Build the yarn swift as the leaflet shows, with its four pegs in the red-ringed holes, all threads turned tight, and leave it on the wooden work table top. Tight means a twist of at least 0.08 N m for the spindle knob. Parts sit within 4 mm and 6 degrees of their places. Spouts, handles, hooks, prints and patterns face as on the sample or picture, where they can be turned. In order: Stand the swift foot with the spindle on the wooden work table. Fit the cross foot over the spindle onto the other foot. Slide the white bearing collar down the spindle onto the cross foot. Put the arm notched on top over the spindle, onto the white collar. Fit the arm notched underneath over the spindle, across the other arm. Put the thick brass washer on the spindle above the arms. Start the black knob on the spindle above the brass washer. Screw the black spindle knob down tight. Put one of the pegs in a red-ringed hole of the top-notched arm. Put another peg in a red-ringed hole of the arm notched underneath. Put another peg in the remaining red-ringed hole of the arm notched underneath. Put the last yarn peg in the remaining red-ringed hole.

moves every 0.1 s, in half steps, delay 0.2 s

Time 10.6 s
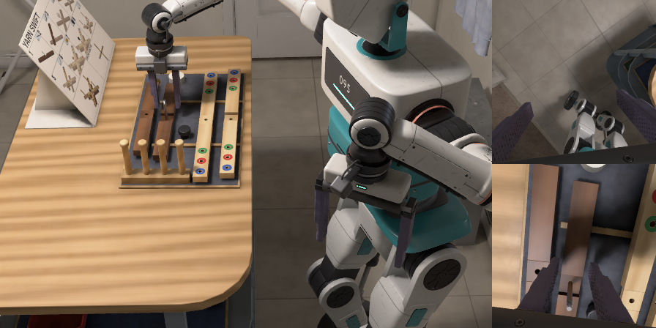C540 R438813679500600500600500497045e502733715 L541744480500600500411500546128e607711466

hold
hold
hold
R500500500500500500460
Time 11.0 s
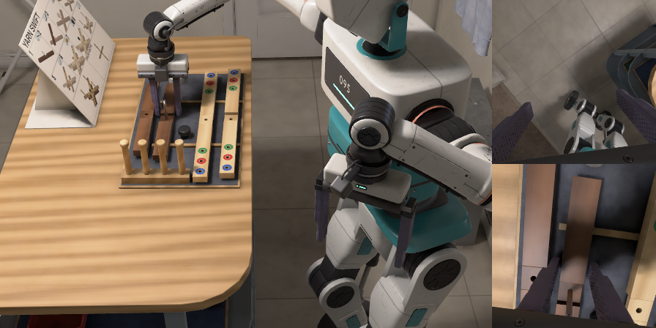C540 R438817679500600500600500496045e502734715 L541744480500600500411500546128e607711466

R500500500500500500460
R500500500500500500460
hold
R500500500500500500490
R500500500500500500490
R500500500500500500490
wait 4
R500484500
R498464500
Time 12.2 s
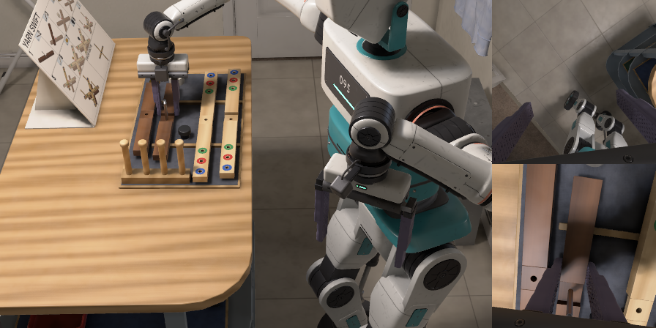C540 R438817679500600500600500496035e502734715 L541744480500600500411500546128e607711466

R494434494500498500500
R489408489500496500500
R479388479500494500500
R468384470500494498500e468462472
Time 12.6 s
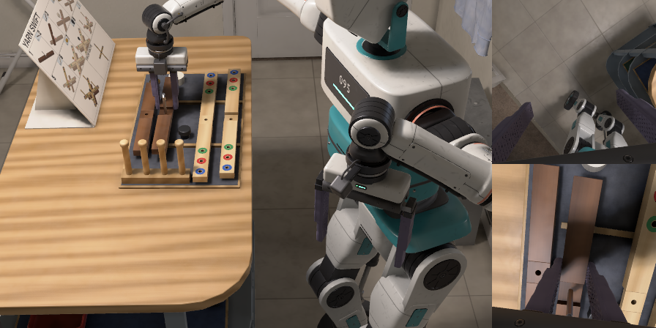C540 R437809678500600500600500497035e502733715 L541744480500600500411500546128e607711466

R460400458500490498500e456456458
R451424449500488500500e451458449
R440458429500484500500
R429482410500478502500
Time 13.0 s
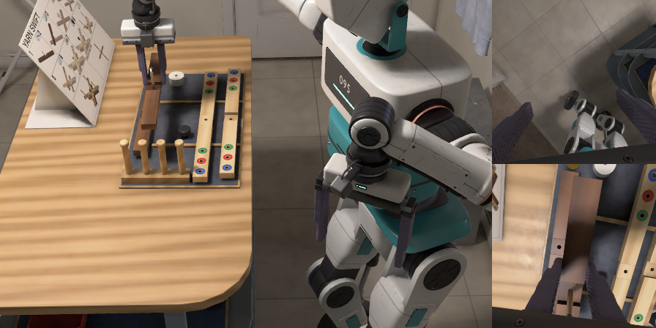C540 R431786672500600500600500503035e496726709 L541744480500600500411500546128e607711467

R430496394500474502500
R439500383500472502500
R455500376500470502500
R469500372498470502500
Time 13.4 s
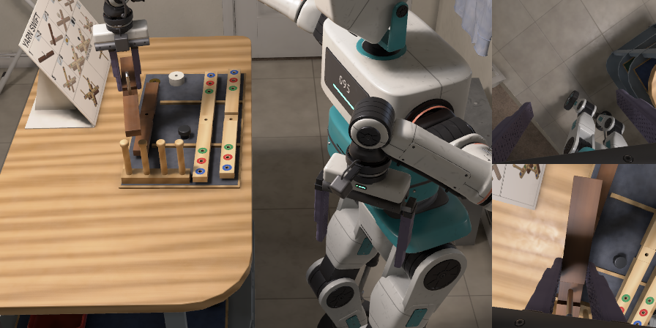C540 R417780653501600500598499518035e481720690 L541744480500600500411500546128e607711467

R489500368498470502500
R507500369500470502500
R523498373500470500500
R537498376498472500500e496492434
